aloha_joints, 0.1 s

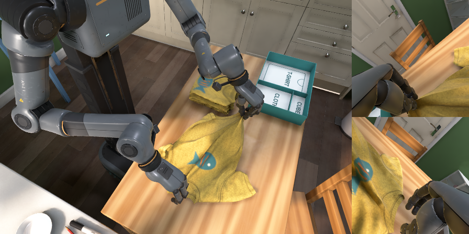R joints -11 28 -18 120 5 -65 21, 479 -260 865, 2 -9 -100, 100 9 1, 28, tips 16 25 123, 26 70 124, 6 69 124, -15 69 121. L joints 19 25 -42 108 1 -81 56, 556 88 917, 1 -1 -100, -100 -8 -1, 0, tips 15 -39 124, 24 -51 125, 6 -52 125, -13 -47 120. Torso joints 736. Base. Camera 626 -442 1541, -34 49 -80, 83 56 -1
[0.335, 0.433, -0.738, 1.876, 0.019, -1.411, 0.979, 0.00, 0.015, -0.039, 0.124, 0.024, -0.051, 0.125, 0.006, -0.052, 0.125, -0.013, -0.047, 0.120, -0.199, 0.485, -0.319, 2.087, 0.089, -1.129, 0.365, 0.29, 0.016, 0.025, 0.123, 0.026, 0.070, 0.124, 0.006, 0.069, 0.124, -0.015, 0.069, 0.121, 0.736, 0.000, 0.000, 0.000]

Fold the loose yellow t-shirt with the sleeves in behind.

[0.353, 0.451, -0.725, 1.901, 0.049, -1.438, 0.973, 0.00, 0.021, -0.072, 0.109, 0.022, -0.032, 0.116, 0.006, -0.042, 0.120, -0.013, -0.047, 0.120, -0.124, 0.467, -0.328, 2.058, 0.111, -1.172, 0.375, 0.29, 0.016, 0.025, 0.123, 0.026, 0.069, 0.124, 0.006, 0.069, 0.124, -0.015, 0.068, 0.121, 0.735, 0.000, 0.000, 0.000]
